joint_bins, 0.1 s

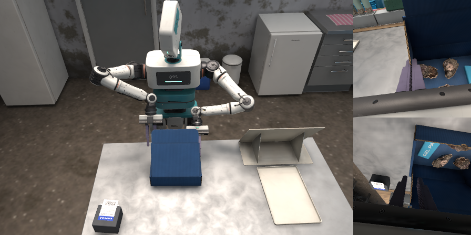R joints 120 32 -125 134 -126 69 112, 466 -132 194, 63 -1 -77, 2 100 1, 26. L joints 69 40 -106 130 -2 -90 103, 495 133 131, 88 0 -48, 1 -100 1, 2. Torso joints 393. Base. Camera 1534 21 1333, -75 0 -66, 1 100 -2

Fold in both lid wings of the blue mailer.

137 144 131 131 144 122 101 74 128 128 128 128 127 128 128 0 129 128 128 128
